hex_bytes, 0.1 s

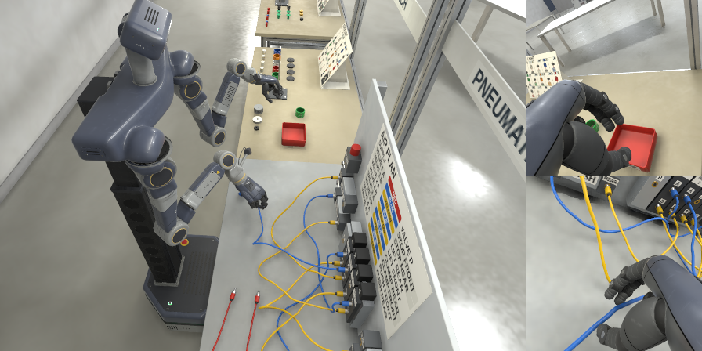R -6 1038 815, 5 99 11, 84 2 -54, 31, tips 15 24 124, 24 70 126, 6 70 125, -10 40 66, -22 39 60. L 69 879 1294, 31 94 -10, -80 21 -56, 27, tips 15 -26 124, 23 -68 125, 6 -68 126, -10 -41 66, -22 -39 60. Base. Camera 1981, 2 74 68, 100 -2 0

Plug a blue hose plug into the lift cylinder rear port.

800800800800800800B03800800800800800800800800800800800800800800800800800800800800800B77800800800800800800800800800800800800800800800800800800
